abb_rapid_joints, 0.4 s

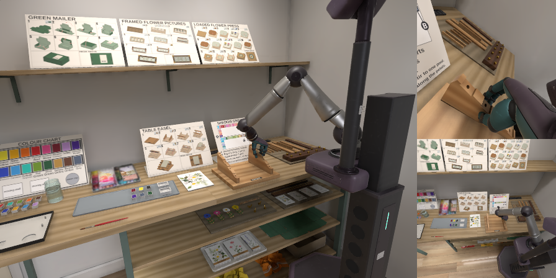R joints -37 42 7 92 -35 75 153, 446 214 94, 6 -1 -100, 1 -100 1, 14, tips 15 31 124, 24 60 126, 6 60 125, -10 43 56, -22 41 51. Torso joints 690. Base. Camera -626 992 580, 88 -38 -27, -40 -91 -4
MoveAbsJ [-37.3,42.3,7.3,92.4,-34.6,75.3,152.5], vmax, fine, tool0;
g_MoveTo 13.8;
Set_thumb [15.2,31.2,123.9];
Set_index [23.6,59.9,125.7];
Set_middle [5.8,60.1,125.2];
Set_ring [-10.0,42.9,56.0];
Set_little [-21.6,41.3,50.8];
Set_torso [689.6];
Set_base [0.0,0.0,0.0];

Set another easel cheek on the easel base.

MoveAbsJ [-36.3,44.0,7.6,90.9,-33.7,75.5,150.5], vmax, fine, tool0;
g_MoveTo 0.0;
Set_thumb [16.2,41.2,121.3];
Set_index [22.8,54.5,123.2];
Set_middle [6.4,55.9,123.6];
Set_ring [-10.3,42.3,56.2];
Set_little [-21.0,40.8,51.6];
Set_base [0.0,0.1,0.0];
